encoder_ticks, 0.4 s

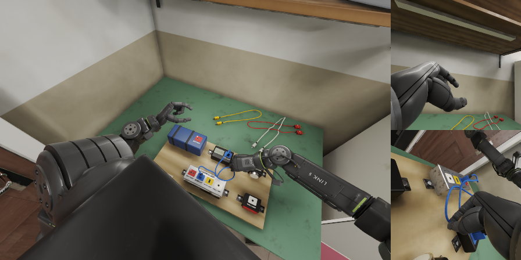R joints 66 18 -101 83 -62 47 86, 392 78 41, 5 26 -96, -69 71 16, 0, tips 13 32 105, 14 43 106, 6 38 53, -9 36 47, -18 35 42. L joints -36 16 34 129 119 -33 -36, 375 307 240, 66 -68 -30, -67 -37 -64, 15, tips 13 -20 105, 13 -59 105, 6 -37 62, -8 -34 55, -18 -33 50. Torso joints 774. Base. Head 40 53. Camera 109 50 636, 46 39 -80, 65 -76 0
2800,2250,904,2991,1341,2585,3028,0,13,32,105,14,43,106,6,38,53,-9,36,47,-18,35,42,1637,2234,2435,3519,3404,1674,1643,15,13,-20,105,13,-59,105,6,-37,62,-8,-34,55,-18,-33,50,774,0,0,2048,2506,2653

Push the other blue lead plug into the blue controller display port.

2805,2243,901,2984,1339,2587,3036,0,14,48,99,17,29,99,6,37,53,-9,36,47,-18,35,42,1641,2244,2426,3522,3394,1689,1653,14,13,-20,105,13,-58,105,5,-36,62,-9,-34,56,-18,-33,50,774,0,0,2048,2506,2653
